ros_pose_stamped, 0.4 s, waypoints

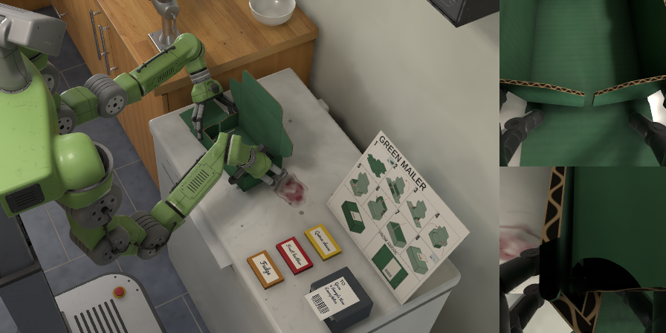R 628 -55 31, 62 7 -78, -12 99 0, 43, tips 19 -30 147, 18 29 147, -18 30 147, -18 -29 146. L 570 161 27, 6 -68 -73, -100 -7 -1, 126, tips 17 78 145, 18 -71 148, -18 -45 145, -18 53 143. Base. Camera -55 -1093 1623, 31 53 -79, 88 -48 2
right_pose: {position: {x: 0.6282, y: -0.0555, z: 0.0305}, orientation: {x: -0.057, y: 0.943, z: 0.018, w: 0.328}}
right_gripper: {position: 0.0432}
right_thumb: {thumb_x: 0.0187, thumb_y: -0.0301, thumb_z: 0.1468}
right_index: {index_x: 0.0184, index_y: 0.0291, index_z: 0.1465}
right_middle: {middle_x: -0.0184, middle_y: 0.0301, middle_z: 0.1467}
right_ring: {ring_x: -0.0184, ring_y: -0.0294, ring_z: 0.1465}
left_pose: {position: {x: 0.5698, y: 0.1613, z: 0.0274}, orientation: {x: 0.678, y: -0.637, z: 0.272, w: 0.245}}
left_gripper: {position: 0.1261}
left_thumb: {thumb_x: 0.0172, thumb_y: 0.0783, thumb_z: 0.1450}
left_index: {index_x: 0.0184, index_y: -0.0711, index_z: 0.1477}
left_middle: {middle_x: -0.0184, middle_y: -0.0454, middle_z: 0.1449}
left_ring: {ring_x: -0.0184, ring_y: 0.0533, ring_z: 0.1432}
base: {forward: 0.0000, left: 0.0000, turn_left: 0.000}

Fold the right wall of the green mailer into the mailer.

right_pose: {position: {x: 0.6291, y: -0.0546, z: 0.0300}, orientation: {x: -0.053, y: 0.941, z: 0.018, w: 0.334}}
right_gripper: {position: 0.0377}
right_thumb: {thumb_x: 0.0187, thumb_y: -0.0251, thumb_z: 0.1468}
right_index: {index_x: 0.0184, index_y: 0.0273, index_z: 0.1466}
right_middle: {middle_x: -0.0184, middle_y: 0.0251, middle_z: 0.1467}
right_ring: {ring_x: -0.0184, ring_y: -0.0244, ring_z: 0.1465}
left_pose: {position: {x: 0.5657, y: 0.1584, z: 0.0086}, orientation: {x: 0.675, y: -0.640, z: 0.268, w: 0.250}}
left_gripper: {position: 0.1193}
left_thumb: {thumb_x: 0.0166, thumb_y: 0.0708, thumb_z: 0.1480}
left_index: {index_x: 0.0184, index_y: -0.0686, index_z: 0.1488}
left_middle: {middle_x: -0.0184, middle_y: -0.0435, middle_z: 0.1467}
left_ring: {ring_x: -0.0184, ring_y: 0.0527, ring_z: 0.1446}
